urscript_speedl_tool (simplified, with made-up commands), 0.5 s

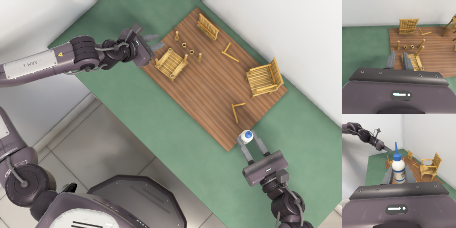R 213 1124 157, -44 18 88, 89 0 45, 31. L -37 1218 474, 63 64 44, 57 -1 -82, 22. Base. Camera 1330, 0 98 20, 100 0 0

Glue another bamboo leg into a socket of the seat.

right: speedl(in_tool([0.000, 0.001, 0.001, 0.00, 0.00, 0.00]), a=5)
right: rq_move(193)
left: speedl(in_tool([0.014, -0.006, 0.113, -0.11, -0.02, 0.09]), a=5)
left: rq_move(205)
set_base([0.000, 0.000, 0.000])
